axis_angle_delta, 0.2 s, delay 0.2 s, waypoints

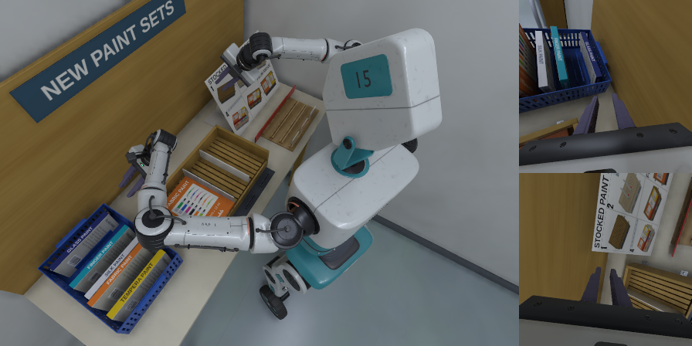R 614 39 328, 53 21 -82, -76 -31 -57, 22. L 536 504 155, 18 65 -74, 94 11 32, 33. Base. Camera -85 469 1057, 38 -36 -85, -62 -78 5

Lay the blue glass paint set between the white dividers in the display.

right position: -0.1 -0.1 -0.1; rotation: -0.57 -0.02 0.82 0.7
left position: 0.6 3.9 -0.5; rotation: 0.39 0.74 0.55 15.7
base: -0.1 0.0 0.0
